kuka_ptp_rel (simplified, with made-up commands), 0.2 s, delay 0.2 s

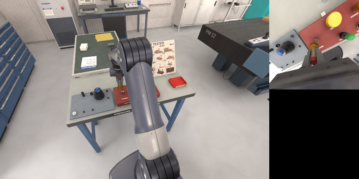R joints 9 47 66 0 67 -164, 599 -81 971, 1 0 -100, -42 -91 0, 17. Torso joints 526. Camera 12 116 1552, 60 -32 -73, -47 -88 0

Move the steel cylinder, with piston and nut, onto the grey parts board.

PTP_REL {A1 -4.10, A2 1.04, A3 2.53, A4 -0.13, A5 -3.56, A6 6.12}
GRIP(0.0)
